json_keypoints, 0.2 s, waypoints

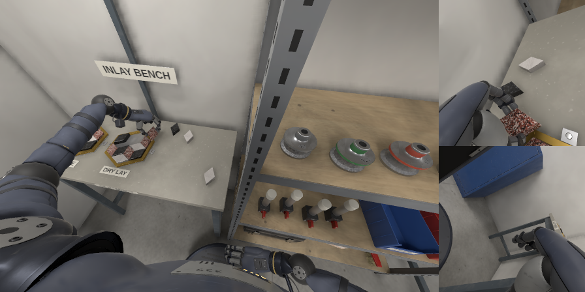R 189 -60 708, 34 34 -88, -38 90 20, 96, tips 15 -12 123, 21 106 124, 4 106 125, -13 107 122, -28 104 102. L 575 438 887, 1 -2 -100, -73 69 -2, 37, tips 15 -20 124, 23 -72 125, 6 -72 125, -10 -42 56, -22 -42 51. Base. Camera 124 15 1441, 61 12 -79, 20 -98 0
{"right": {"points": [148.5, -101.0, 813.1, 210.9, -112.6, 695.9, 166.8, -7.9, 719.5], "thumb": [15.0, -12.0, 123.1], "index": [21.1, 105.7, 124.2], "middle": [4.0, 106.4, 125.3], "ring": [-12.5, 106.7, 121.6], "little": [-28.1, 104.4, 102.2]}, "left": {"points": [573.4, 440.2, 1007.3, 553.8, 457.7, 886.8, 595.6, 418.3, 887.9], "thumb": [15.1, -20.0, 124.1], "index": [23.3, -72.4, 125.0], "middle": [6.0, -72.5, 124.9], "ring": [-10.4, -42.2, 55.8], "little": [-22.0, -41.5, 50.7]}, "base": [0.0, 0.0, 0.000]}

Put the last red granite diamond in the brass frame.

{"right": {"points": [148.5, -101.2, 813.0, 210.9, -112.8, 695.8, 166.8, -8.1, 719.4], "index": [21.1, 105.6, 124.3], "ring": [-12.6, 106.7, 121.6]}, "left": {"points": [560.2, 487.4, 1007.2, 544.6, 500.0, 886.9, 578.1, 473.1, 887.4], "thumb": [16.0, -35.5, 120.9], "index": [22.7, -65.1, 123.6], "middle": [6.0, -65.4, 122.8], "ring": [-10.7, -42.4, 55.6], "little": [-21.2, -40.7, 51.3]}, "base": [0.0, 0.1, 0.000]}
